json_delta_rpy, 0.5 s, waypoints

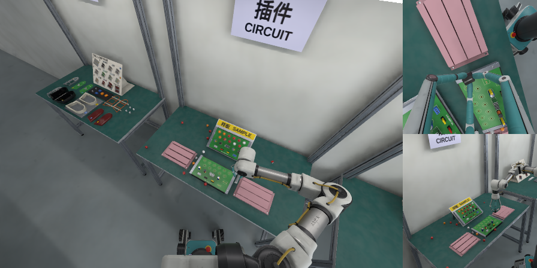R 464 -233 852, -1 0 -100, -11 99 0, 16, tips 0 -14 198, 10 7 198, -14 8 199. Base. Camera 76 -9 1880, 58 1 -81, 0 -100 0

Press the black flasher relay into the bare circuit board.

{"arm": {"position": {"x": -1.6, "y": 34.5, "z": 0.9}, "rotation": {"roll": 1.2, "pitch": 0.1, "yaw": 36.3}, "thumb": {"thumb_x": 0.0, "thumb_y": 21.6, "thumb_z": -8.0}, "index": {"index_x": -24.5, "index_y": -14.0, "index_z": -11.1}, "middle": {"middle_x": 28.4, "middle_y": -20.5, "middle_z": -15.0}}, "base": {"forward": 0.0, "left": -0.1, "turn_left": 0.0}}
